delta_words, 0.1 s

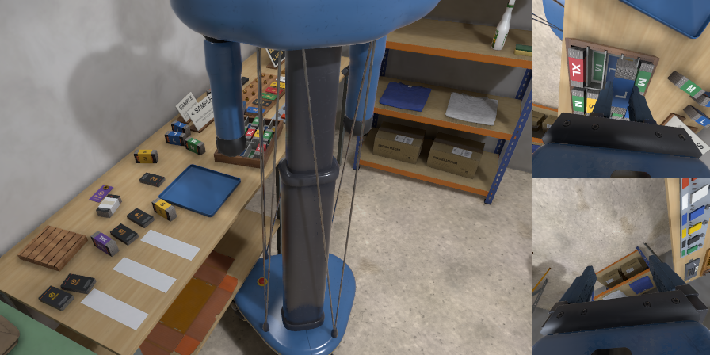R 356 788 1532, 6 95 31, -71 -18 68, 94. L -156 900 1407, -1 100 0, -96 -1 27, 30. Base. Camera 1040, -2 63 77, 100 3 0

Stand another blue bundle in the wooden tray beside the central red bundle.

R right 0 L right 21 down 14 near 1 cw 1 tipright 1 close 10
